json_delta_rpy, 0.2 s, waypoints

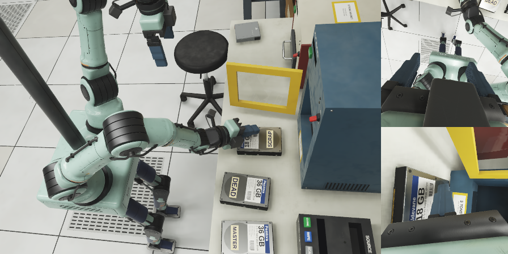R 505 101 59, 75 49 -44, 36 24 90, 0. L 275 112 422, 0 0 -100, 0 -100 0, 94. Camera 518 -506 981, -21 54 -82, 98 13 -16

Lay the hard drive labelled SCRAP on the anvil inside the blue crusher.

{"right": {"position": {"x": 1.8, "y": 0.4, "z": -2.8}, "rotation": {"roll": 0.0, "pitch": 0.0, "yaw": -0.4}}, "left": {"position": {"x": 0.2, "y": 0.0, "z": -0.2}}}
